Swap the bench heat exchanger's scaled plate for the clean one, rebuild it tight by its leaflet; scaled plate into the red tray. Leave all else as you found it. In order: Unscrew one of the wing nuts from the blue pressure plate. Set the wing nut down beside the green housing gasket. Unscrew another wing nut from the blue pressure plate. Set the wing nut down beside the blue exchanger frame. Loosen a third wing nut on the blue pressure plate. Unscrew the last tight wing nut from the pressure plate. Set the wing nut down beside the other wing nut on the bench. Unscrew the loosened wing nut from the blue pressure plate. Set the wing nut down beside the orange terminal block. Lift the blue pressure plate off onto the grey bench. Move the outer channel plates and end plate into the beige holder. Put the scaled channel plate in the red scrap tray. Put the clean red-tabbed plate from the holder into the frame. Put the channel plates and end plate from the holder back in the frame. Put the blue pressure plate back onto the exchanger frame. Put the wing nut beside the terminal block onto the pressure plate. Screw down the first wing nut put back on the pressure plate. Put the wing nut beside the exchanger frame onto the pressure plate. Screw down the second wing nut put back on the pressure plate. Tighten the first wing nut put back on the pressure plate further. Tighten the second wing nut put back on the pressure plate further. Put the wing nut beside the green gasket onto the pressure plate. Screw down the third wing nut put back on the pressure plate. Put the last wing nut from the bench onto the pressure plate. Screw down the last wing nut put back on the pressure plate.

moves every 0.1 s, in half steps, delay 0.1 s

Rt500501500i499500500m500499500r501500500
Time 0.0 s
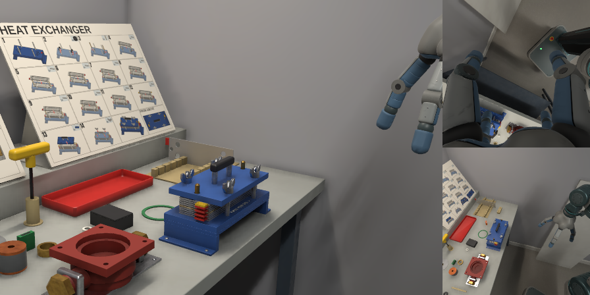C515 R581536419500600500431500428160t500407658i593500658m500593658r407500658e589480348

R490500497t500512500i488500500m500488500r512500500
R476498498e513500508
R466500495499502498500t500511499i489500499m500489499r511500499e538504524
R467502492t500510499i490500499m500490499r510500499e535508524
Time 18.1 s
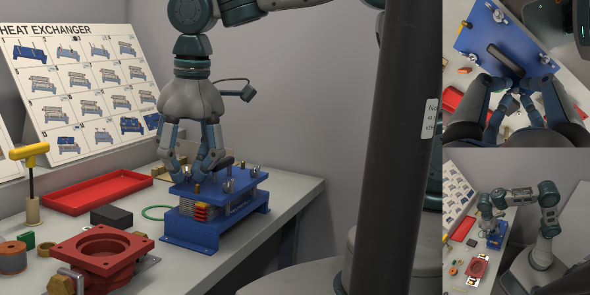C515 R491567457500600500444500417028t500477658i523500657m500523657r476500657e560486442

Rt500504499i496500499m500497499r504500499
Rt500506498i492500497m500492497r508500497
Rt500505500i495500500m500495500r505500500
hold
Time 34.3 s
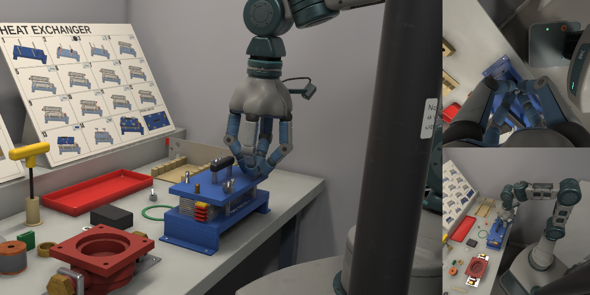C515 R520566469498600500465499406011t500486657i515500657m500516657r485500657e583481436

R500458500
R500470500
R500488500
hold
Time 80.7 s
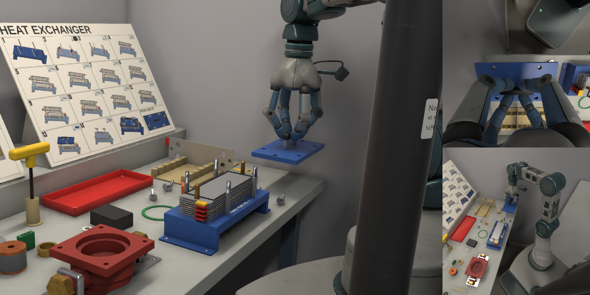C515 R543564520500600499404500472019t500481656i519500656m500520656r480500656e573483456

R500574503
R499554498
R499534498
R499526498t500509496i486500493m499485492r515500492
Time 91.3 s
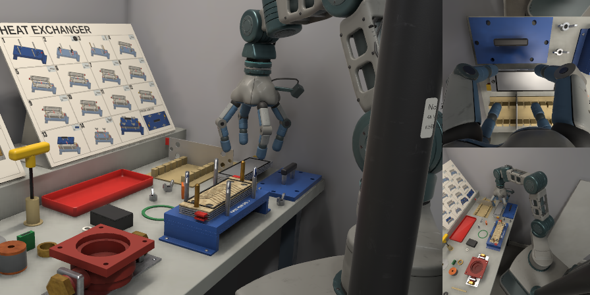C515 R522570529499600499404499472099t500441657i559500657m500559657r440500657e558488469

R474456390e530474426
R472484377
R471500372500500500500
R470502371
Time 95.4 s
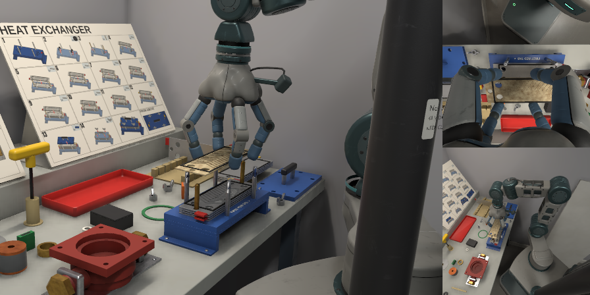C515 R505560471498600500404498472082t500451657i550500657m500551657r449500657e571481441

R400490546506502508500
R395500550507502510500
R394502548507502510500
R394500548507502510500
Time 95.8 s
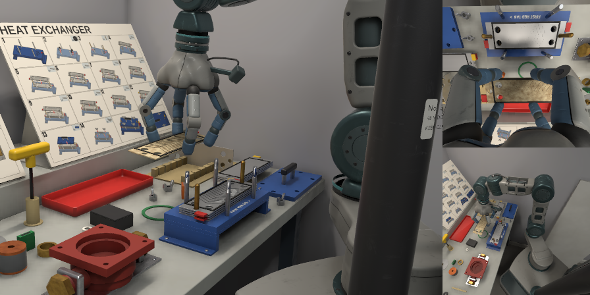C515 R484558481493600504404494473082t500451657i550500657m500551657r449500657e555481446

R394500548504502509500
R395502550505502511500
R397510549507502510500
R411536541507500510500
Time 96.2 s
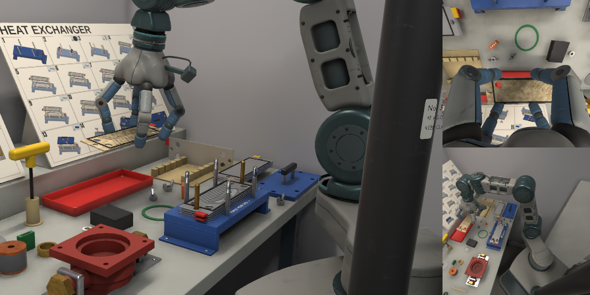C515 R462559491487599507404489474082t500451657i550500657m500551657r449500657e536485453

R429562532507500510500e447532526
R460568520506502508500
R484558509503502508500m499484497
R496534501m499484497
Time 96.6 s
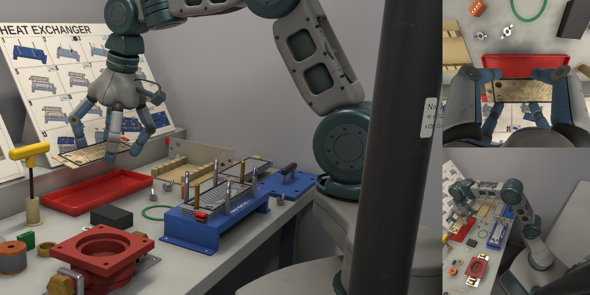C515 R449570496482598511404486475082t500451657i550500657m500551657r449500657e524491458

Rm499484497
R502500499501500502500m499484497
Rm499484497
Rm499484497
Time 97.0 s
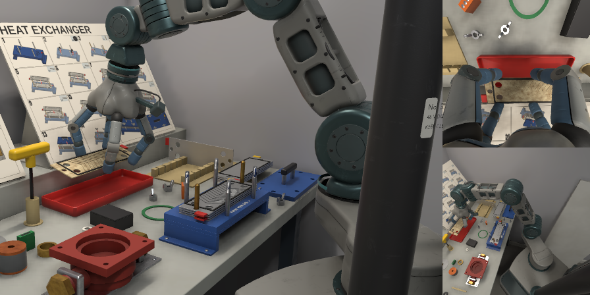C515 R449573496481597511405484475082t500451657i550500657m500551657r449500657e524492458

R501504502m499484497
R501526502m498484497
R500552500m498484497
R500560500m498484497
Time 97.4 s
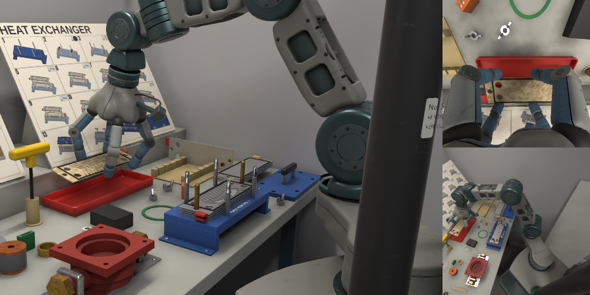C515 R449577497481597511405484475082t500451657i550500657m500551657r449500657e524492458

R500552500t500507499i488500498m499488498r513500498
R500528500t500502500i496500500m500496500r504500500
Rt500499500i501500500m500501500r499500500
R500498500t500497500i503500500m500503500r497500500
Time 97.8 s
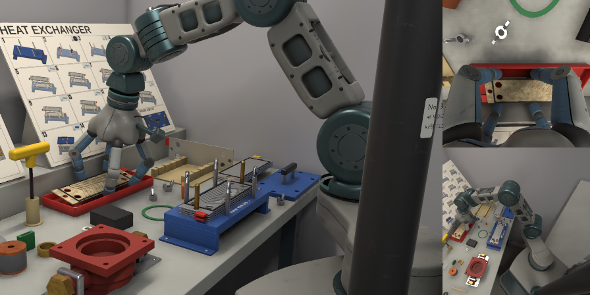C515 R449586497481597511405484475083t500450657i550500657m500552657r448500657e521494460

Rt500495500i505500500m500505500r495500500
Rt500494500i506500500m500506500r495500500
Rt500495500m500503500
R500500500m500503500r499500500
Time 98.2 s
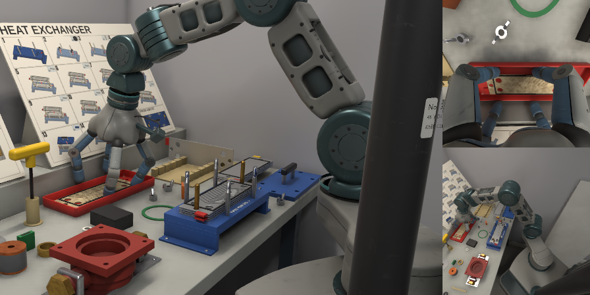C515 R449586497481597511405484475092t500444657i555500657m500556657r443500657e521494460

hold
Rm500503500
hold
hold
R500470500
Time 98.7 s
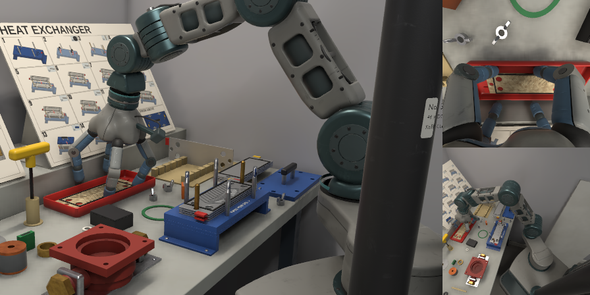C515 R449586497480597511405484475095t500442657i557500657m500556657r442500657e521494460

R501440502t500506500i494500500m500495500r506500500
R512412513499500496500t500512500i488500500m500488500r512500500
R527404530496500491500t500512500i488500500r512500500
R551428559495500489500t500512500i488500500m500488500r512500500
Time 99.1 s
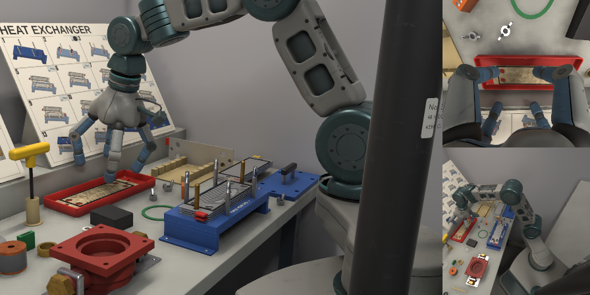C515 R450575497481598511405485474086t500448657i553500657m500553657r447500657e524492459

R573462583495498489500t500511500i488500500m500488500r512500500
R587488595493498490500t500511500i488500500m500488500r512500500
R588496597493498490500t500511500i488500500m500488500r512500500
R588500597495498489500t500511500i488500500m500488500r512500500
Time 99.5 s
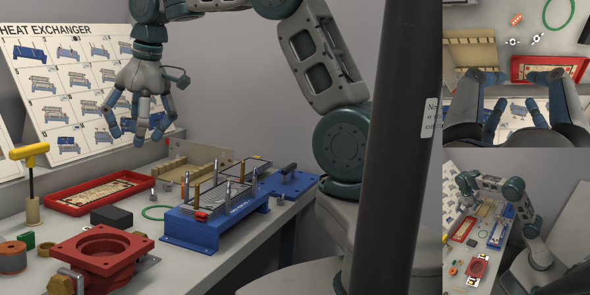C515 R463565513488599507404490474057t500462657i538500658m500538657r462500658e528492465

R587502595495498489500t500503500i498500500m500498500r502500500
R587502595495498489500t500509496i484500494m500485494r516500494
R586500593496500491500t500504500i495500500m500495500r505500500
R570502578497500492500t500506498i489500496m500490496r511500496
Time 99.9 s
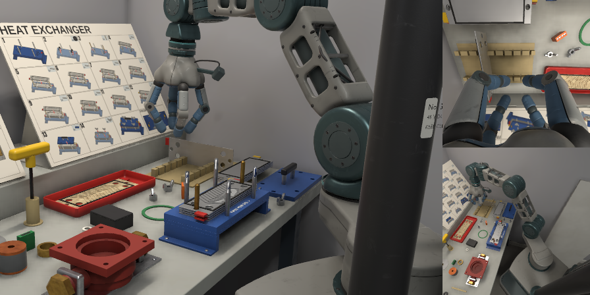C515 R481565533496600502404496472038t500472656i528500657m500529657r471500657e531497477

R551502557498500494500t500512495i482500491m500482491r518500491
R526500528t500501500i498500500m500499500r502500500
R507500510499500498500t500505499i491500497m500491497r509500497
Rt500494504i507500505m500507505r493500505
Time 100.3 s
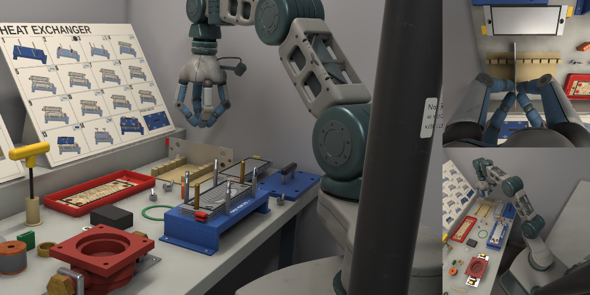C515 R493565546500600500404500472012t500482653i512500651m500513651r487500651e532503484

Rt500504499i495500498m500494498r506500498
R499504498t500494503i511500505m500511505r489500505
R494528502t500496502i510500504m500509504
R490554507e496516508
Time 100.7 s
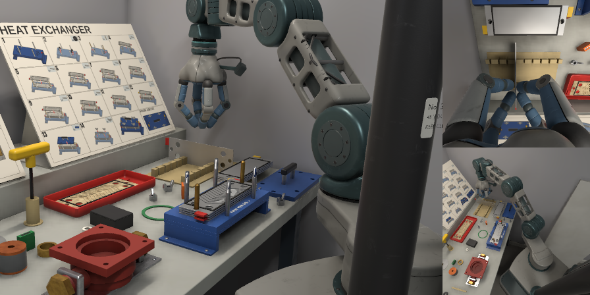C515 R493565546500600500404500472015t500481655i514500653m500515653r486500653e531503485

R492566506502500499500e499520508
R497558502e501514504
R502534499
R500512500
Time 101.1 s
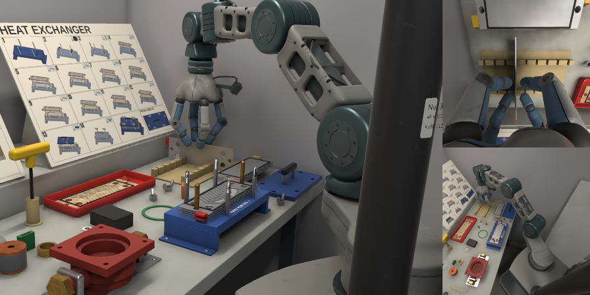C515 R491577547501600500404501472029t500476657i524500657m500524657r476500657e530507486

hold
Rt500505500i495500500m500495500r505500500
hold
Rt500505500i495500500r505500500
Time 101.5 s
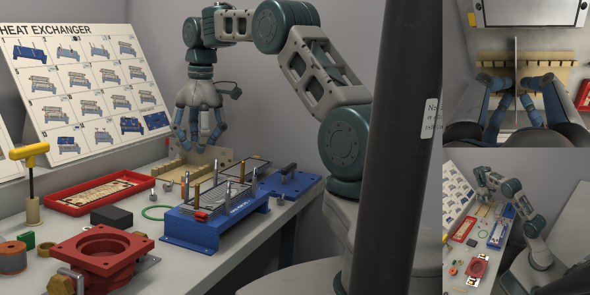C515 R491579547500600501404501472028t500477657i524500657m500523657r477500657e531507486

Rt500505500i495500500m500495500r505500500
Rt500505500i495500500m500495500r505500500
Rt500505500i495500500m500495500r505500500
Rt500505500i495500500m500495500r505500500
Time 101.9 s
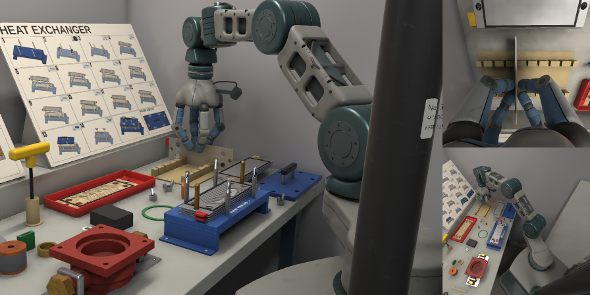C515 R491579547500600501404501472015t500484657i517500658m500517657r483500657e531507486

Rt500505500i495500500m500495500r505500500
Rt500501499i498500499m500499499r501500499
Rt500505497i492500496m500492496r507500496
Rt500509494i485500491m500486491r514500491
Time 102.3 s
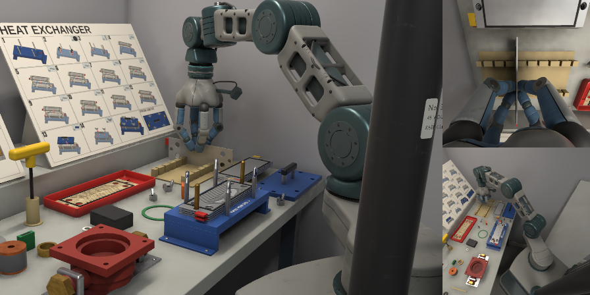C515 R491579547500600501404501472009t500487658i514500658m500515658r486500658e531507486

Rt500512493i482500489m500482489r518500489
Rt500511494m500483490r517500490
Rm500484491r516500491
Ri484500491
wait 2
R500490500
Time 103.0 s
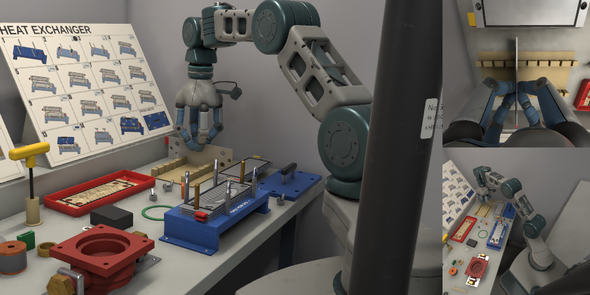C515 R491579547500600500404500472005t500488656i512500657m500512656r488500656e531507486

R500478500
R500466500
R500462500
R501472502
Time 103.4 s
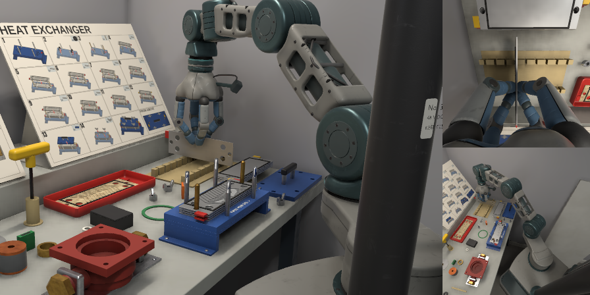C515 R491574547500600501404500472005t500488656i512500657m500512656r488500656e531506486

hold
hold
hold
R489502485511500495500
R483504473522500489500
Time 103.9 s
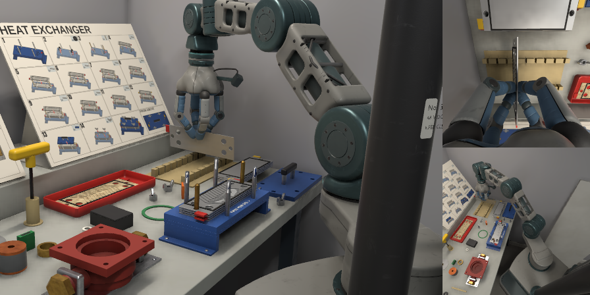C515 R491571547500600501404501473005t500488656i512500657m500512656r488500656e530506486

R480504463527500483500
R482510461532500479500
R486516468532500479500
R492512479524500485500
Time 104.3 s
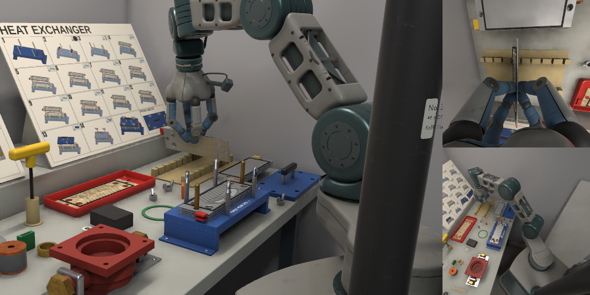C515 R488573541510598518404514474005t500489656i512500657m500512656r488500656e524499474

R498508494514500492500
R500506500506500495500
R499506496t500505497i491500495m500491495r508500495
R496508491t500501500i499500500m500499500r501500500
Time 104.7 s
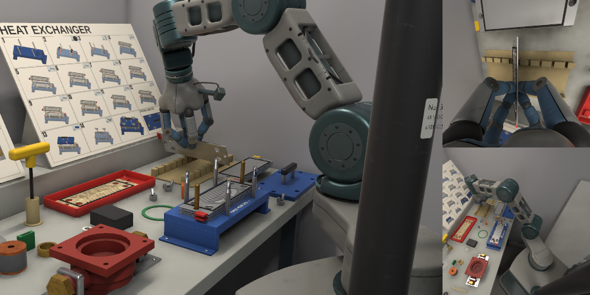C515 R487575539516594530406524476005t500489656i512500657m500512656r488500656e521498469

R495510489t500498500i502500500m500502500r498500500
R495512489t500496500i504500500m500504500r496500500
R495516489t500499499i501500499m500501499r499500499
R497520492t500498500i502500500m500502500r498500500
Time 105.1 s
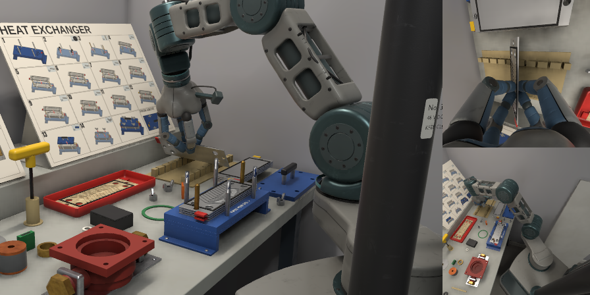C515 R486577537517594530406524476010t500486657i515500657m500515657r486500657e520498469

R496520495t500489500i511500500m500511500r489500500
R496520495t500483501i516500500m500516500r483500501
R496520495m500514500r484500501
R498514494t500491501i509500500m500510500
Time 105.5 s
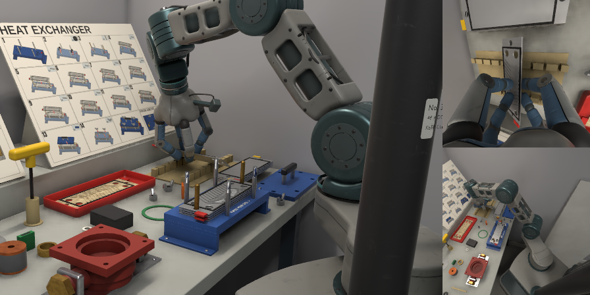C515 R485581536517594530406525476029t500476657i524500657m500524657r477500657e520498469

R495510489t500497500i503500500m500503500r496500500
R489506481
R487502479m500502501
Rm500504502
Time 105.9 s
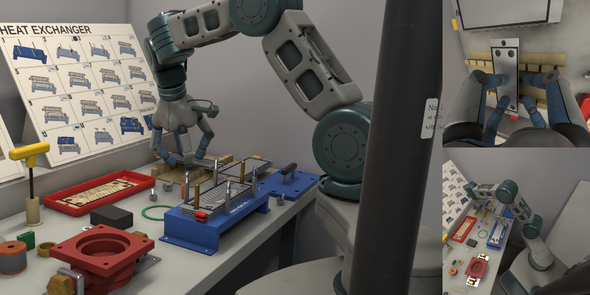C515 R484583533517594530406524476042t500468657i532500657m500529656r468500657e520498468

R498500497
Rm500505502
Rm500505502
R498490501m500506502
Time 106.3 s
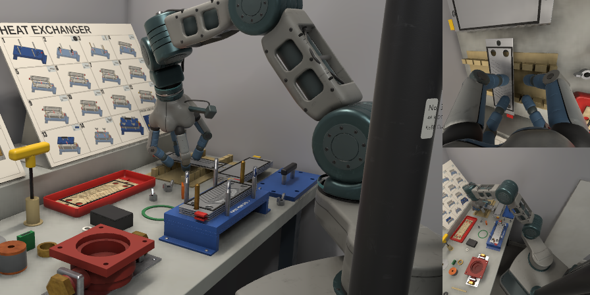C515 R483583532517594530406524476043t500468657i532500657m500529656r468500657e520498467

R498466501
R512454506489500505500t500489500i512500500m500518501r489500500
R540462518469500518500t500477500i523500500m500524499r477500500
R561480529456500525500t500475500i525500500m500523499r475500500
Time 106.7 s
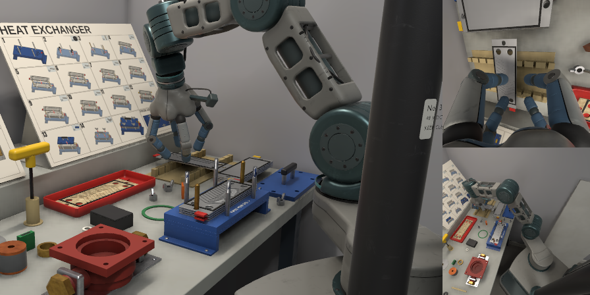C515 R484577532514596525405520475060t500462657i537500657m500541658r463500657e521496467

R560492528461500524500m500514499
R539496516472500516500t500493500r491500500
R519498506486500508500
hold
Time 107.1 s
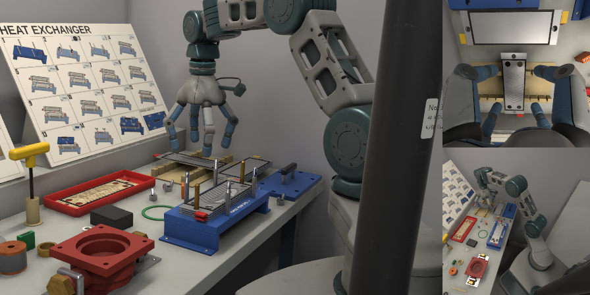C515 R494575536501600501404501472098t500441657i558500657m500558657r442500657e535498478

hold
hold
R510522500
R517542500
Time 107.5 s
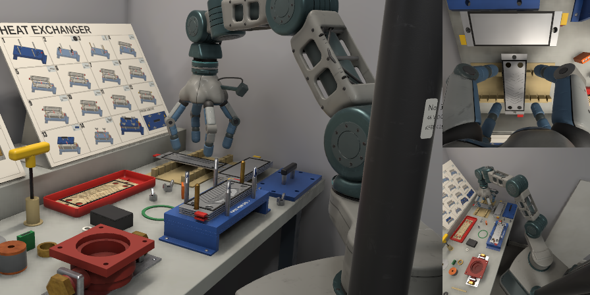C515 R494575536500600500404500472099t500441657i558500657m500559657r441500657e536498479

R513552501
R506548501
R500530500
hold
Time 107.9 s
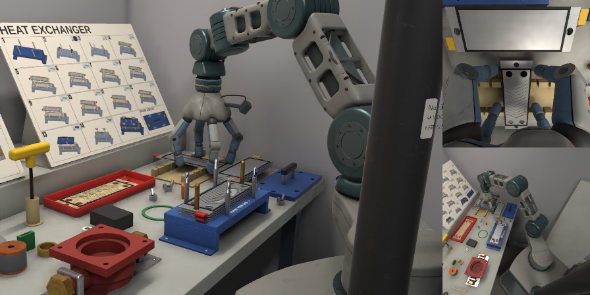C515 R496585536500600500404500472099t500441657i558500657m500559657r441500657e537499480

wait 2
R500500500t500505500i495500500m500495500r505500500
hold
Rt500505500i495500500m500495500r505500500
Rt500505500i495500500m500495500r505500500
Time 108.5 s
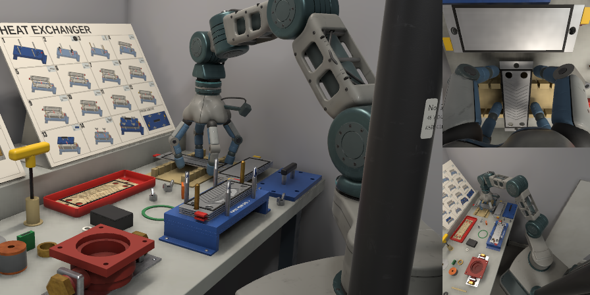C515 R496586536500600500404500472092t500445657i556500657m500556657r444500657e537500480

Rt500505500i495500500m500495500r505500500
Rt500501500i499500500m500499500r501500500
Rt500509498i485500497m500485497r515500497
Rt500519495i470500492m500471492r529500492
Rt500526493i461500487m500461487r539500487
R500496500t500522494i465500489m500466489r534500489
R500490500t500519496i470500492m500470492r530500492
R500474500t500516497i473500493m500474493r526500493
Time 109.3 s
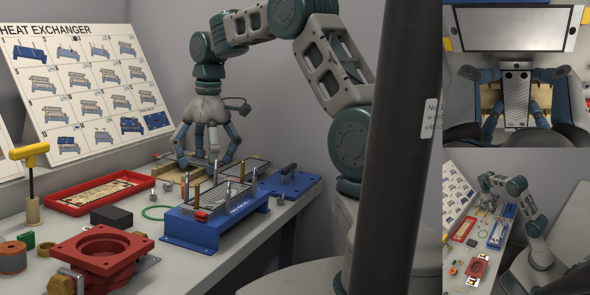C515 R496586536500600500404500472080t500451656i550500657m500550657r451500657e537500480

R500462500t500514497i476500494m500476494r523500494
R500470500t500513498i478500495m500478495r522500495
Rm500479495r521500495
Rt500512498i479500496r520500496
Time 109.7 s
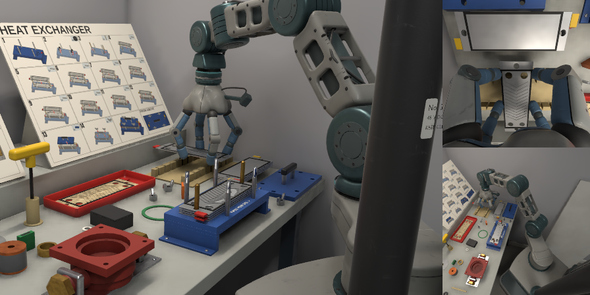C515 R496580536500600500404500472081t500450656i550500657m500550657r450500657e537498479

Rm500480496
R500498500
R500488500
R500472497498504501500
R500442490500522500500
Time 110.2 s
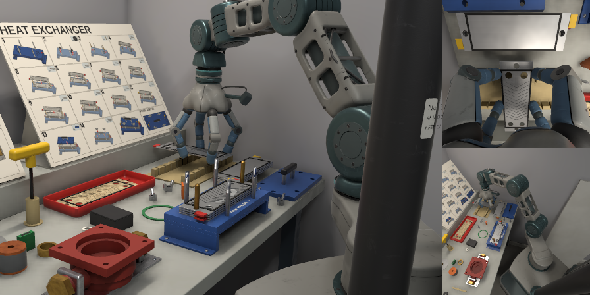C515 R496579536500600500404500472081t500450657i550500657m500550657r450500657e537498479

R502420476500540500500
R502426442501552502500i480500496
R507448411500558500500r520500496
R507472391500558500500
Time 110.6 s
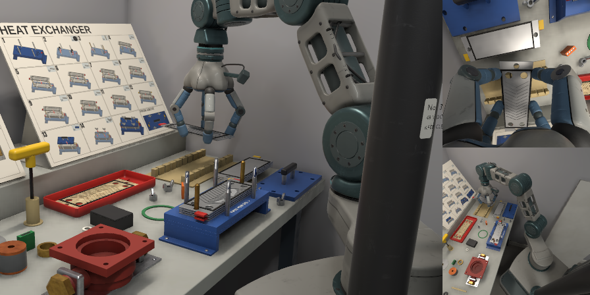C515 R497566530500600500400500497081t500450657i551500657m500550657r450500657e540492473

R506490384497558500500
R507500381497558500500
R508500380498558501500
R507500378498558501500
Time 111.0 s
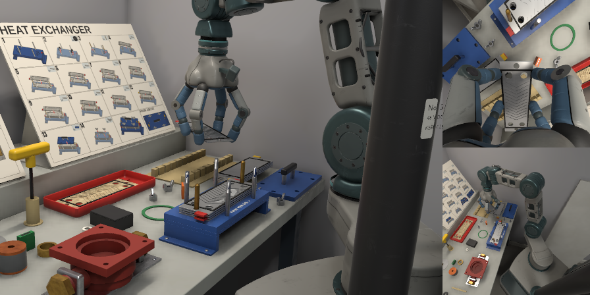C515 R498562507500600501408499539081t500450657i551500657m500550657r450500657e548483456

R506500379497558500500
R507502381497558500500
R507502381497558500500
R507502381497558500500
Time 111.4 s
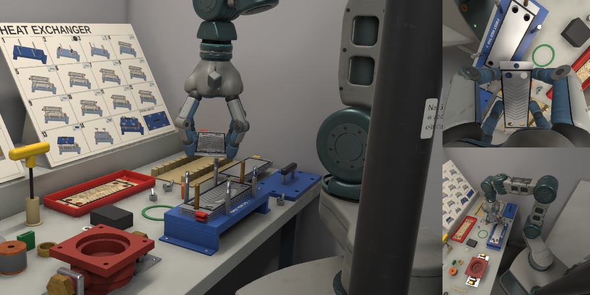C515 R500562482499600501432499574081t500450657i551500657m500550657r450500657e559480442

R506504389497554500500e547510476
R503514413497544500500
R503520443497532500500
R501516472497516500500
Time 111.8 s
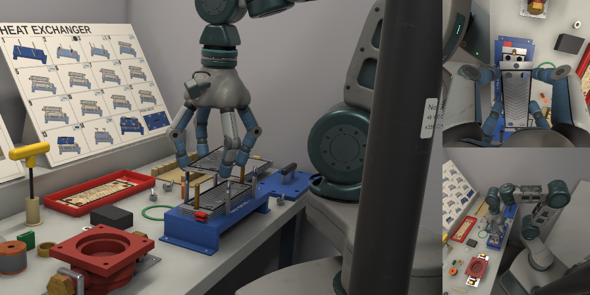C515 R502563460500600501465499594081t500450657i551500657m500550657r450500657e568482436

hold
R502500499500500500500t500511498i481500496m501481496r518500496
R500498500500500500500
hold
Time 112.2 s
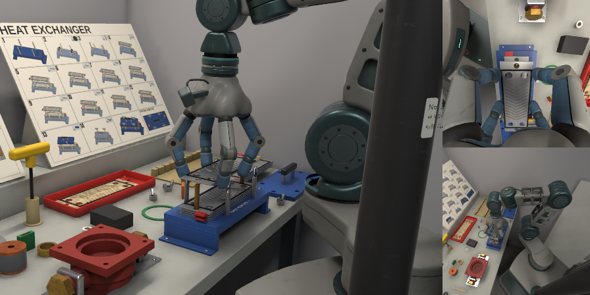C515 R502565456500600500472500596081t500450657i551500657m500551657r450500657e569483436

hold
R498502501
R497504500
R498508501
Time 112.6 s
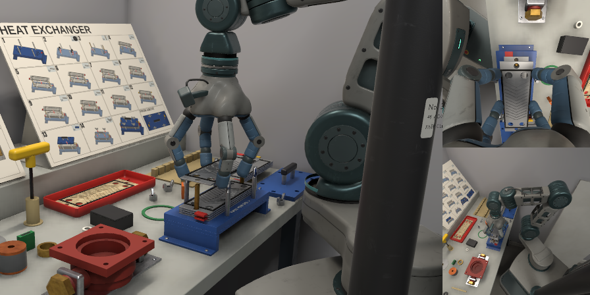C515 R502566456500600500472500596081t500450657i551500657m500551657r450500657e569483436

R500512500
R500516500
R500518500
R500524500
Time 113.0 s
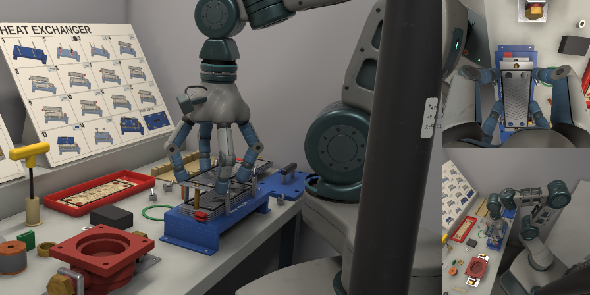C515 R502568456500600500472500596081t500450657i551500657m500551657r450500657e568483436

R500528500
R500530500
R500528500e491494514
R500522500e493494518
